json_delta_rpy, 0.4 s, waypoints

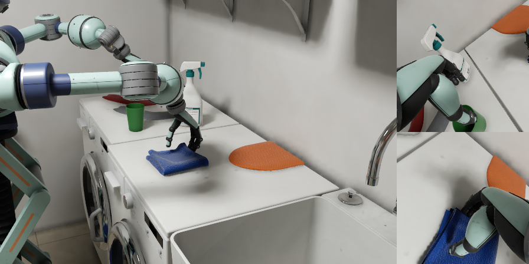R 616 -53 46, -27 0 -96, 96 0 -27, 69, tips 15 4 125, 21 88 125, 4 89 126, -13 89 122. L 561 194 190, 1 0 -100, -100 4 -1, 70, tips 15 -4 124, 21 -89 126, 4 -89 125, -12 -90 121. Camera 66 -1330 656, 40 83 -37, 90 -43 2

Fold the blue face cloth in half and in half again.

{"right": {"position": {"x": -43.6, "y": 5.9, "z": 28.3}, "rotation": {"roll": 0.0, "pitch": -8.9, "yaw": 0.8}, "grip": 0.52, "thumb": {"thumb_x": 0.1, "thumb_y": 8.2, "thumb_z": 0.0}, "index": {"index_x": 0.0, "index_y": -10.4, "index_z": 0.0}, "middle": {"middle_x": 0.0, "middle_y": -9.5, "middle_z": 0.0}, "ring": {"ring_x": 0.0, "ring_y": -9.6, "ring_z": 0.0}}, "left": {"position": {"x": -0.2, "y": 0.0, "z": 0.2}, "thumb": {"thumb_x": 0.0, "thumb_y": 0.2, "thumb_z": 0.0}, "index": {"index_x": 0.0, "index_y": 0.6, "index_z": 0.0}, "middle": {"middle_x": 0.1, "middle_y": 0.6, "middle_z": 0.0}, "ring": {"ring_x": 0.1, "ring_y": 0.1, "ring_z": 0.0}}}
